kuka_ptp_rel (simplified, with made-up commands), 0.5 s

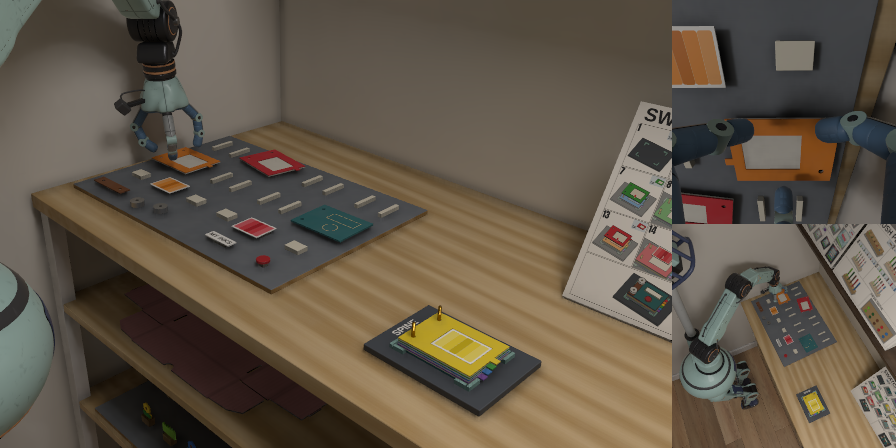R joints -32 47 80 -9 44 -24, 498 315 46, 6 0 -100, 47 88 3, 72, tips 0 -35 137, 31 18 136, -54 31 146. Torso joints 272. Base. Camera -264 -878 580, 64 62 -44, 70 -71 2

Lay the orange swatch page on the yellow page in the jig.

GRIP(81.0)
SET_middle({middle_x -9.3, middle_y 5.8, middle_z 0.6})
